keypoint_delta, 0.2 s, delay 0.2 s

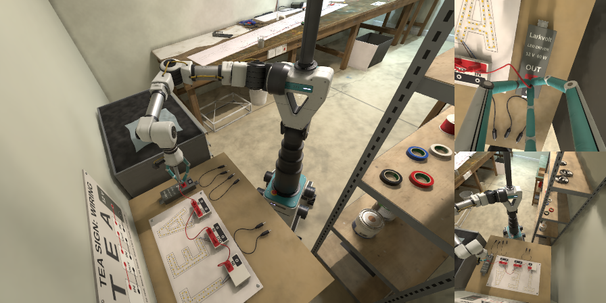R -297 766 568, -4 100 -4, -24 3 97, 2, tips 0 -5 197, 7 3 198, -7 5 198. Base. Camera 835, -8 72 69, 99 11 0

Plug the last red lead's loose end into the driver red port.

R500499500503500486496500515t500490503i507504502m494502502 B500500500
